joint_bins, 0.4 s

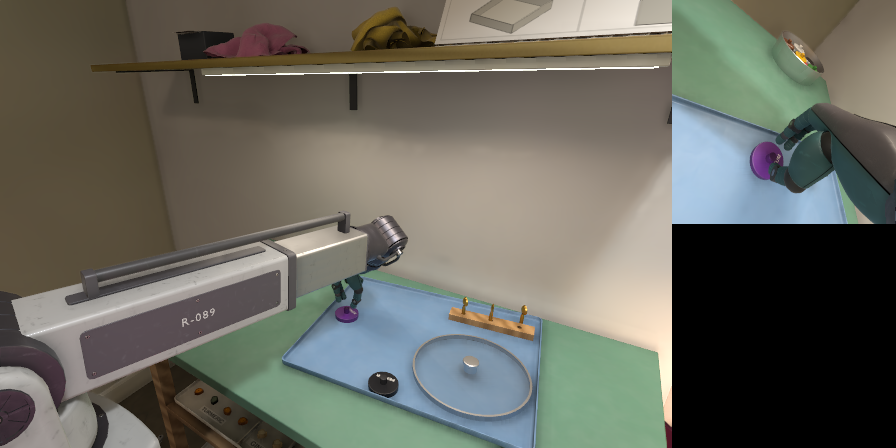R joints 29 85 154 37 -85 -92, 646 -201 53, 0 0 -100, 50 86 0, 28, tips 15 26 122, 23 69 123, 7 69 123, -9 32 79, -18 32 70. Torso joints 654. Base. Camera -137 -440 586, 88 29 -38, 31 -95 -3

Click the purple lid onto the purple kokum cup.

128 122 131 128 133 124 44 128 133 128 128 122 128 128 123 128 128 128 128 128 128 128 128 128 128 128
